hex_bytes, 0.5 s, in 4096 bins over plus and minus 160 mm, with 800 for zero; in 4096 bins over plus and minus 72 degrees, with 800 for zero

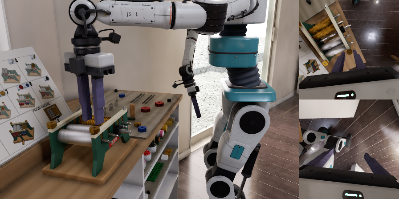R 271 559 1510, 28 94 -19, 10 16 98, 128. L -150 252 664, 0 100 0, 80 0 -59, 35. Base. Camera 1175, -1 30 95, 100 2 0

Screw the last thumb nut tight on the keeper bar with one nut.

800800800800800800000A526E859481880B5DEB1A800800800
